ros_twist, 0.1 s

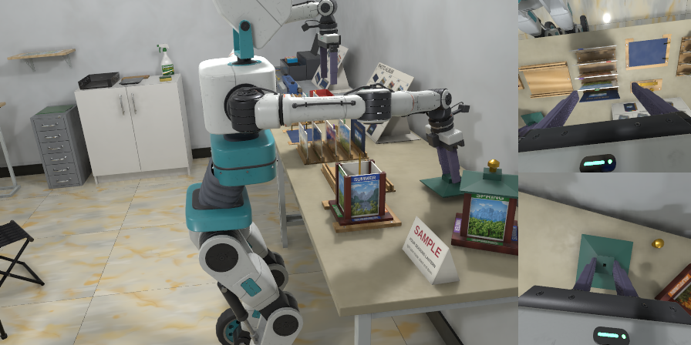R 674 -131 47, 26 2 -97, 7 -100 0, 39. L 421 360 292, 0 0 -100, 0 100 0, 128. Base. Camera -44 -1366 634, 9 92 -37, 99 -13 -7

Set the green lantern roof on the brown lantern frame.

right_twist: {linear: {x: -0.118, y: -0.024, z: 0.220}, angular: {x: -0.01, y: -0.01, z: -0.09}}
right_gripper: {position: 0.029}
left_twist: {linear: {x: 0.000, y: 0.000, z: 0.000}, angular: {x: 0.00, y: 0.00, z: 0.00}}
left_gripper: {position: 0.128}
cmd_vel: {linear: {x: 0.000, y: 0.000}, angular: {z: 0.00}}
